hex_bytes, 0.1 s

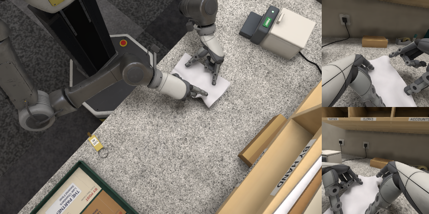R 104 884 284, 52 82 25, 73 -27 -63, 67, tips 9 -6 134, 16 107 136, 7 47 80, -11 44 71. L 143 922 342, -36 79 -50, -83 -3 56, 71, tips 9 9 133, 16 -110 135, 7 -47 80, -11 -44 71. Camera 953, -1 97 23, 100 1 0

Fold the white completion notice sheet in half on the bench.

7BE7E483D8008008005968008008008008008008008008008008008008008008008008008004FC800800800800800800800800800800800800
